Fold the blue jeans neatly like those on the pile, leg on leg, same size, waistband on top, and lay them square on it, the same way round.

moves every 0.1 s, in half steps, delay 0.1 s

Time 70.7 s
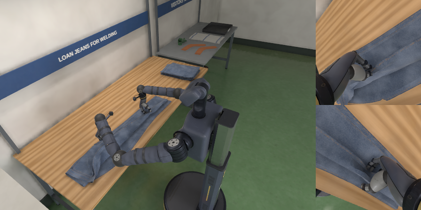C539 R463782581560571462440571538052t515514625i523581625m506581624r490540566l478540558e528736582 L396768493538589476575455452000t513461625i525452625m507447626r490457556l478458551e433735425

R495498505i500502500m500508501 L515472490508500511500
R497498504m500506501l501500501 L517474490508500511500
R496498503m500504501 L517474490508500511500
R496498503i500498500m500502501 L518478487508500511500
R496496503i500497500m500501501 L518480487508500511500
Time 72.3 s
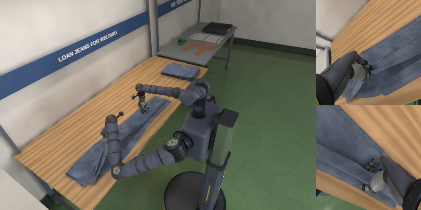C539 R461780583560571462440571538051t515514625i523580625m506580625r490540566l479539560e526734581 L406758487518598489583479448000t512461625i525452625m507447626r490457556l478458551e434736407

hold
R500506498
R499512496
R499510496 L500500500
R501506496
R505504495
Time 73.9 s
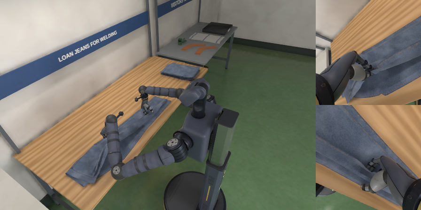C539 R467782578560571462440571538050t515514625i523579625m506579626r490540566l479539560e533739584 L405758487518598489583479448000t512461625i525452625m507447626r490457556l478458551e434736407

Rm501500499
R502500500500500500500t500504499i500496500m500495499
R502502498505500507500t500505500m500495500
R502504498508500517500t500505500i500495500e530502516
R504504497511500521500t500504500i500496500m500496500
R504504499513500520500t500504500i500496500m500495500
R502504500513500518500t500504500i500496500m500495500
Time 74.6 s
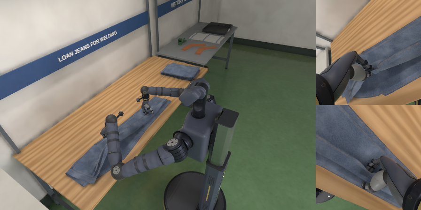C539 R468783578551580468433560543038t515520624i523573625m506573625r490540566l479539560e540740587 L406758487518598489583479448000t512461625i525452625m507447626r490457556l478458551e434736407

R500504500510500517500t500504500i500496500m500495500
R498504500506500511500t500504500i500496500m500495500
R496504503t500504500i500496500m500495500
R496504503t500504500i500496500m500495500
R494502503t500505500i500496500m500495500
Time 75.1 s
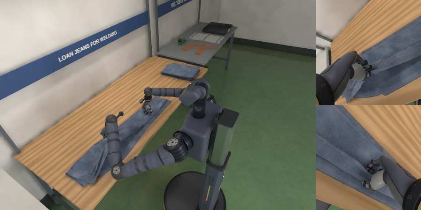C539 R467785578542586473427550546025t515526624i523567625m506565625r490540566l479539560e544741588 L406758487518598489583479448000t512461625i525452625m507447626r490457556l478458551e434736407

R496502503t500505500i500496500m500495500
R496502503t500505500i500496500m500495500
R496502503t500505500i500496500m500495500
R494502503t499505500i500496500m500495500
R494502503t499505500i500496500m500495500
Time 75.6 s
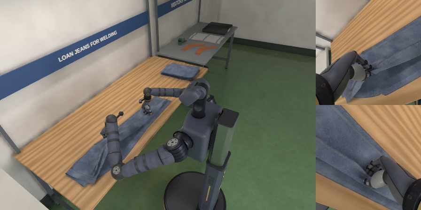C539 R466785579543586473427551546010t516533625i523560625m506557626r490540566l479539560e543741588 L406758487518598489583479448000t512461625i525452625m507447626r490457556l478458551e434736407

R496502503t500505500i500496500m500494500
R496502503t500505500i500496500m500494500
R496502503t500505500i500496501m500494500
Rt500506499i500495500m500495499
Rt500509499i500494500
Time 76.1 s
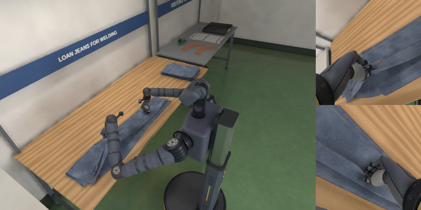C539 R464786580543586473427551546001t515537626i524555626m507551627r490540566l479539560e542741587 L406758487518598489583479448000t512461625i525452625m507447626r490457556l478458551e434736407

Rt500505499i500493499
Rt500506498i500497499m499495498
Rt502520492i497491496m498489494r500500498l500500499
Rt504534485i496487494m497483490r500500497l500500497
Rt506543478i495483491m497479487
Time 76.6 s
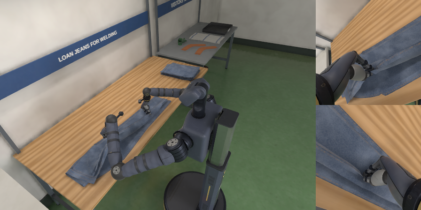C539 R464786580543586473427551546000t514536626i523549625m506550627r490540565l479539559e542741587 L406758487518598489583479448000t512461625i525452625m507447626r490457556l478458551e434736407

Ri495485492r500500497l501500497
Rr500500497
Ri495484492r500500497l501501498
Rr500500497l500500498
Rl500500498
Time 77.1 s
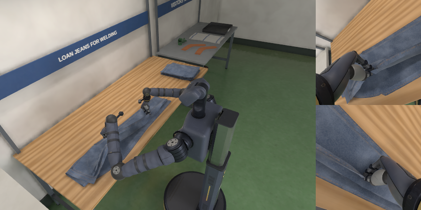C539 R464786580543586473427551546000t514539625i524549625m507550627r490540561l479540555e542741587 L406758487518598489583479448000t512461625i525452625m507447626r490457556l478458551e434736407

Rr500501497l500500498
R500498500502500502500l500501498
R502486500503500504500
R504472497505500507500r499501498l500501499
R506464497505500509500
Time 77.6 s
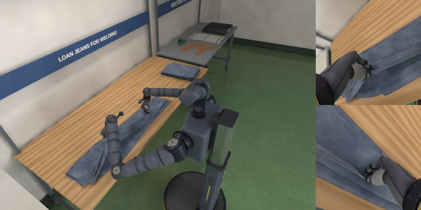C539 R464784580541587474426549547000t514539625i524549625m507550627r491541557l479541552e543740588 L405758487518598489583479448000t512461625i525452625m507447626r490457556l478458551e434736407

R505462495505500509500r499501499l500501499
R505462495508500511500r500502499
R505462495508500513500
R507464493508500513500
R511468492508500513500
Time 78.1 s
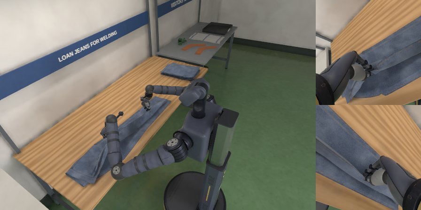C539 R465774579531593480422537550000t514539625i524549625m507550627r490543556l478542551e548738591 L405758487518598489583479448000t512461625i525452625m507447626r490457556l478458551e434736407

R511470492508500513500
R511472492508500513500
R511476492508500511500
R513480492508500511500
R511484492506500511500
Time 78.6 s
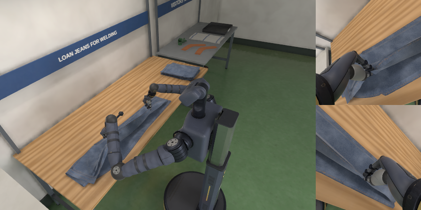C539 R468767577520597488418524552000t514539625i524549625m507550627r490543556l478542551e554737593 L405758487518598489583479448000t512461625i525452625m507447626r490457556l478458551e434736407

R511490492505500507500
R505494495503500504500
hold
hold
hold
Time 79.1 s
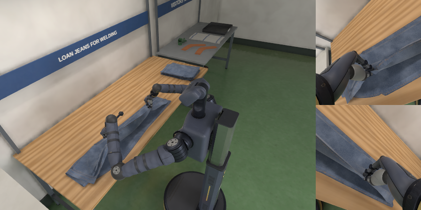C539 R469766576515598490417518553000t514539625i524549625m507550627r490543556l478542551e556737593 L405758487518598489583479448000t512461625i525452625m507447626r490457556l478458551e434736407

hold
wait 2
R504500499503500504500 L505500495503500504500
R508502499505500507500 L511502492505500509500
R510502497505500509500 L517502490508500511500
R510500497505500509500 L519502489508500511500
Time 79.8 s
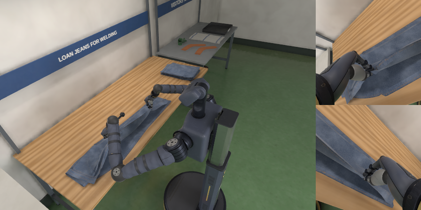C539 R470766576511599493416513553000t514539625i524549625m507550627r490543556l478542551e559738594 L407758486512599492584485447000t512461625i525452625m507447626r490457556l478458551e436737403

R510502497505500509500 L517504490508500511500
R510504497508500511500 L517506490508500513500
R510506497508500511500 L518506487508500513500
R511506494508500511500 L520508487510500515500
R514506496508500511500 L520510487510500515500
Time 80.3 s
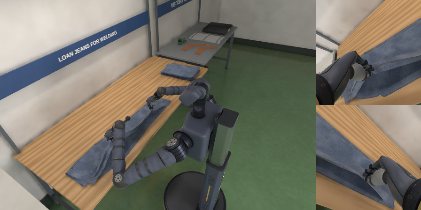C539 R472767575501600500416501554000t514539625i524549625m507550627r490543556l478542551e565739594 L411760483500600500585500447000t512461625i525452625m507447626r490457556l478458551e439739394

R513508494508500513500e529498502 L520510487510500515500
R514508496508500513500 L520510487508500515500
R514508496508500513500 L522512485508500513500
R515510494508500513500 L522516485508502513500
R517512494508500513500 L522518485508500513500
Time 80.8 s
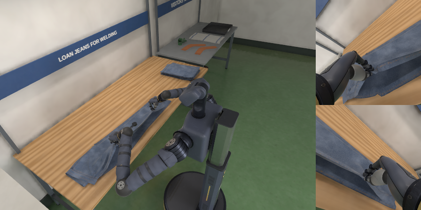C539 R475770574489599507416487553000t514539625i524549625m507550627r490543556l478542551e573740594 L416764480487599508583516447000t512461625i525452625m507447626r490457556l478458551e444741384

R517514494508500513500 L524520485510500513500
R517514494508500513500 L524522487510500513500
R517516494508500513500 L522524487508500513500
R518516496510500513500 L518524487508500513500
R516516496510500513500 L517526488508500513500
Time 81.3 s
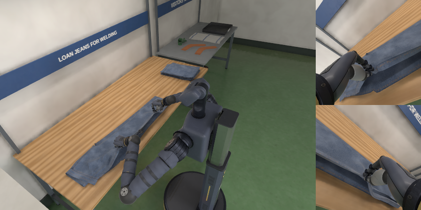C539 R479774573477596515419473552000t514539625i524548625m507550627r490543556l478542551e581742593 L422770477475595516581530449000t512461625i525452625m507447626r490457556l478458551e450742376

R516516496508500513500 L517526490508500513500
R514518498508500513500 L513524492508500513500
R512518498508500513500 L511522492508500511500
R508518499508500513500 L511524492506500511500
R508518499508500511500 L509524493506500511500
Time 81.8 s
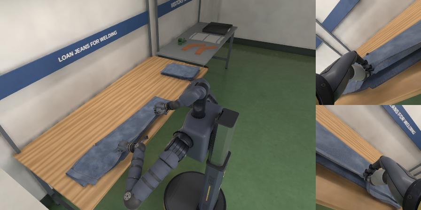C539 R482778572466591522423459549000t514539625i524548625m506550627r490543556l478542551e588744591 L425776475464591523577542452000t512461625i525452625m507447626r490457556l478458551e456744370

R508518499508500511500 L507524495505500509500
R508518499507500509500 L507524495505500509500
R506520501505500509500 L507524495505500507500e511504492
R504520501505500509500 L506522497505500507500
R504518501505500509500 L504520497505500507500
